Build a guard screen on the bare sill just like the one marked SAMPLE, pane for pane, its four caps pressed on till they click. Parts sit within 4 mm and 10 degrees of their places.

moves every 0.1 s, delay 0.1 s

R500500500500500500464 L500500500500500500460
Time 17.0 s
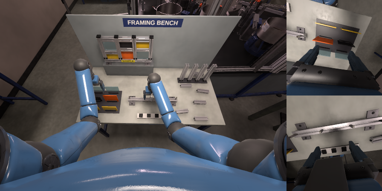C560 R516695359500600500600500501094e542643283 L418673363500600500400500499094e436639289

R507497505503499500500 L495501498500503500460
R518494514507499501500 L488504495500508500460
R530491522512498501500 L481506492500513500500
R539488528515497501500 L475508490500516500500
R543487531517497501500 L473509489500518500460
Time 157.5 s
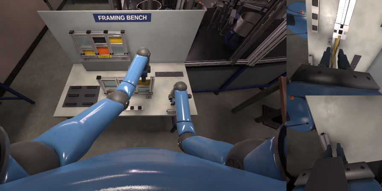C560 R553702356500600506497494600018e553647273 L500670384501600499498501600032e471620309

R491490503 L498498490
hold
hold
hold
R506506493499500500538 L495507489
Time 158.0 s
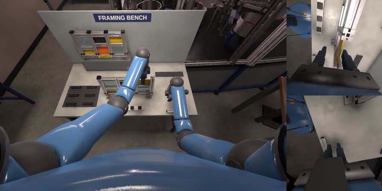C560 R549697358500600506497494600018e553647275 L500669380501600499498501600050e470622308

R512512485498500500500 L488515476
R517517478497500500500 L483521466
R520521474497501500500 L480524460
R519521476497501500500 L479528459
R516518482 L478530461
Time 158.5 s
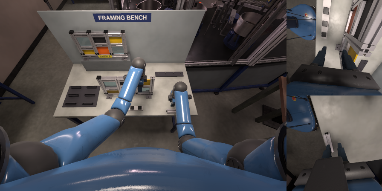C560 R558706348500600502498498600038e555649266 L492679365501600499498501600050e463638290

R510515490498500500500 L476531465
R504512497 L474532471
R500506500 L472531484
L471530496
L469530507
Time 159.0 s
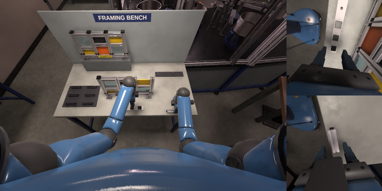C560 R561712344500600499498501600056e555649265 L478697350501600499498501600050e454646274

L468530512
L470529505
L475527496
L484521493
L493515495
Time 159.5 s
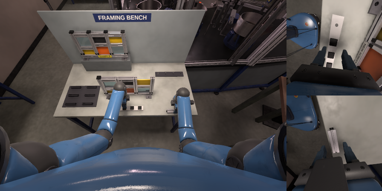C560 R561712344500600499498501600056e555649264 L462713351501600498498502600050e450647273

L498507498
L500502500
hold
hold
hold
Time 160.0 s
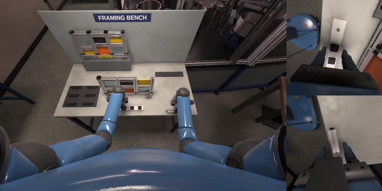C560 R561712344500600500498500600056e555649265 L461716351501600498498502600050e450647273

L500499499
R501505500
R501516500
R501522500
R500521500
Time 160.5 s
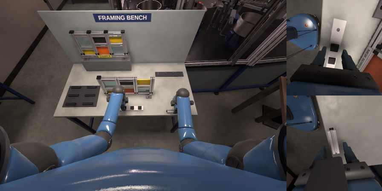C560 R561717344500600499498501600056e556649266 L461716351501600499498501600050e450647273

R500515500
R500507500
hold
R500500500
R500500500501500500462
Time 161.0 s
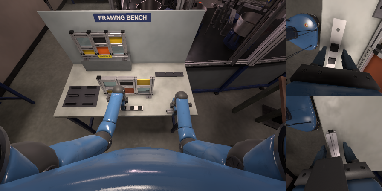C560 R562722344500600499498501600056e556649266 L461716351501600499498501600050e450647273

hold
hold
hold
hold
hold
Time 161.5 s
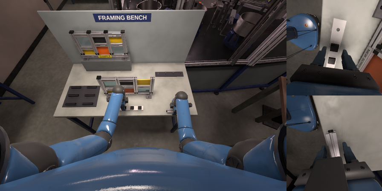C560 R561722344500600500498500600040e556649266 L461716351501600499498501600050e450647273

hold
hold
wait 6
R500499500
R500491500
R500482500
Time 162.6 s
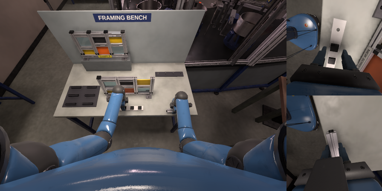C560 R561721344500600500498500600029e555649265 L461716351501600499498501600050e450647273

R500482501503501499500
R500487502506503498500
R500489505509505498500
R500490508512506497500
R499491509513506497500
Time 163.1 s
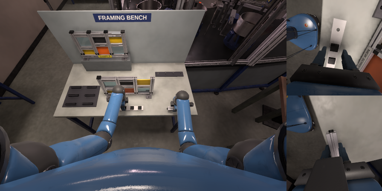C560 R562713347504599514505486599029e555650259 L461716351501600499498501600050e450647273

R498492511513506497500
R499493512513506496500
R499494512513506496500
R498495513513506497500
R498496513513506497500
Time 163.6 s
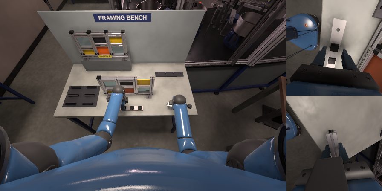C560 R561710353513592536514462591029e554651252 L461716351501600499498501600050e450647273

R498497513513506497500
R498498512512506497500
R498499512512506496500
R498500512513506496500
R499501512513506497500
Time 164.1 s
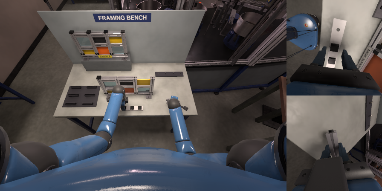C560 R560709361525580555521440577029e554651249 L461716351501600499498501600050e450647273

R499502512513506497500
R499502511513506496500
R498503510513506496500
R498505510513506497500
R499506508513506497500
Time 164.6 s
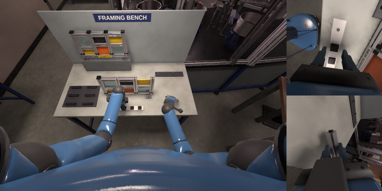C560 R559711367537562569525422557029e553651252 L461716351501600499498501600050e450647273

R500505506511505497500
R500505504509504498500
R500503501506503499500
R500501500
R500500500501500500500
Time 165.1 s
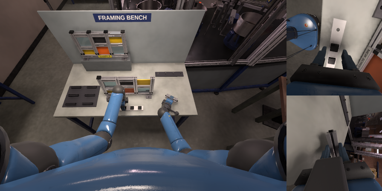C560 R559714369543550575525414544029e552651255 L461716351501600499498501600050e450647273

hold
hold
hold
R500506499
R500512499500501499500
R500513500
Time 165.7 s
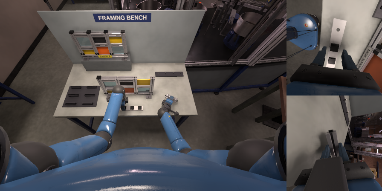C560 R559716369543550575525413543029e552651256 L461716351501600499498501600050e450647273

R500512499
R500508499
R500504500500500500510
R500501500500500500506
hold
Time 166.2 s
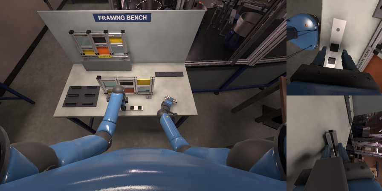C560 R559721369544550575525413543029e551650259 L461716351501600499498501600050e450647273

hold
hold
hold
hold
hold
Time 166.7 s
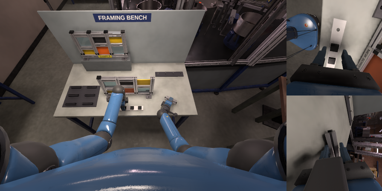C560 R559721369544550575525413543035e551650259 L461716351501600499498501600050e450647273

hold
hold
R500499499
R497496494
R493492488
R491489486
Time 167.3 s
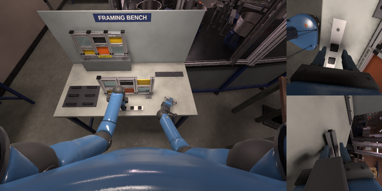C560 R557719366544550575525413543035e552651255 L461716351501600499498502600050e450647273

R491490485
R493492487
R495494491
R498496496
R499499499
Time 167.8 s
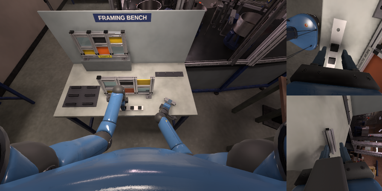C560 R554715360544550575525413543035e554651249 L461716351501600499498501600050e450647273

hold
hold
R501498501496500502519 L500508500501500500500
R501496502492500505500 L500515501502500501500
R501495503488500507500 L499516500
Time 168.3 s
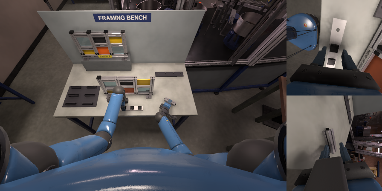C560 R554714361542556572528417548043e554651249 L461719351500600500498500600050e450647273

R502494503486501509500 L500513500500500500468
R501494504485501509500 L500509500
R501494503484500509500 L500504500
R501494503484500510500
R501494503485500510500 L500500500
